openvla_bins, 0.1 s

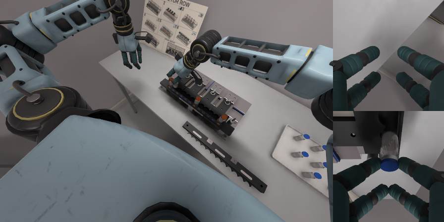R 38 -164 528, -34 10 94, -69 65 -32, 16, tips 19 -15 131, 19 18 131, -19 7 128, -19 -8 128. L -141 -215 501, 0 44 90, -7 90 -44, 20, tips 19 18 131, 19 -18 131, -19 -18 131, -19 18 131. Base. Camera 550, 0 -44 -90

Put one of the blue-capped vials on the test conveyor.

128 128 128 128 128 128 4 128 128 128 128 128 128 128 128 128 128 128 128 128 128 128 128 128 128 45 128 128 128 128 128 128 128 128 128 128 128 128 128 128 128
